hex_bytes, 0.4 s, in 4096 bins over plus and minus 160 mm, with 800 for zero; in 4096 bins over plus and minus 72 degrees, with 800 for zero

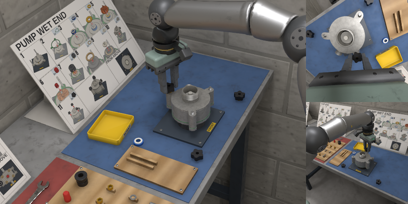R -12 736 986, 1 100 -1, -78 0 -63, 28. Camera 1714, -5 62 78, 100 8 0

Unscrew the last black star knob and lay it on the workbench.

81180C7FF80B7FF7D4FF2
